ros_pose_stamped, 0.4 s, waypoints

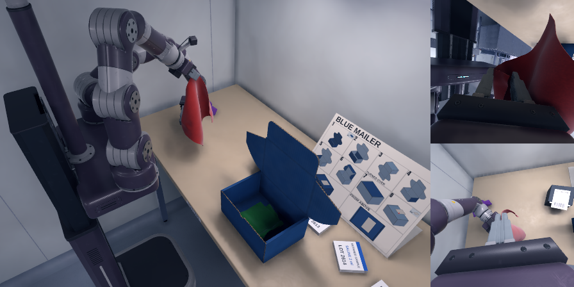R 414 71 378, 63 21 -74, 18 -98 -12, 2. L 373 94 163, -65 -71 -27, 74 -67 -1, 38. Base. Camera -64 -870 951, 38 65 -66, 85 -53 -3
right_pose: {position: {x: 0.4138, y: 0.0707, z: 0.3778}, orientation: {x: -0.932, y: -0.063, z: -0.346, w: 0.088}}
right_gripper: {position: 0.0018}
left_pose: {position: {x: 0.3726, y: 0.0943, z: 0.1634}, orientation: {x: 0.729, y: 0.323, z: -0.553, w: 0.241}}
left_gripper: {position: 0.0383}
base: {forward: 0.0000, left: 0.0000, turn_left: 0.000}

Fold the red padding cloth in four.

right_pose: {position: {x: 0.4137, y: 0.0706, z: 0.3779}, orientation: {x: -0.932, y: -0.064, z: -0.346, w: 0.088}}
right_gripper: {position: 0.0004}
left_pose: {position: {x: 0.3733, y: 0.0942, z: 0.1636}, orientation: {x: 0.729, y: 0.323, z: -0.553, w: 0.241}}
left_gripper: {position: 0.0000}
base: {forward: 0.0000, left: 0.0001, turn_left: 0.000}
